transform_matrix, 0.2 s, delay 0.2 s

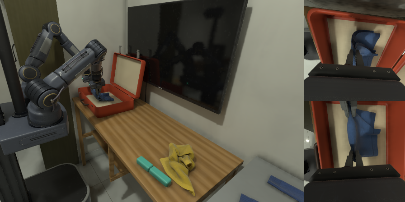R 482 156 95, 18 33 -93, 98 -6 17, 7. L 488 281 93, 16 -10 -98, 98 -6 17, 7. Base. Camera -46 -1067 581, 62 68 -39, 75 -66 6
right matrix: -0.001 0.984 0.179 0.482 0.941 -0.060 0.334 0.156 0.339 0.169 -0.925 0.095; gripper: 0.007
left matrix: 0.074 0.984 0.163 0.488 0.993 -0.058 -0.099 0.281 -0.088 0.170 -0.982 0.093; gripper: 0.007
base: 0.000 0.000 0.000

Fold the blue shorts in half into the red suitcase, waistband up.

right matrix: 0.035 0.996 0.082 0.458 0.938 -0.061 0.342 0.157 0.346 0.065 -0.936 0.064; gripper: 0.006
left matrix: 0.066 0.996 0.059 0.465 0.994 -0.060 -0.089 0.282 -0.085 0.065 -0.994 0.062; gripper: 0.006
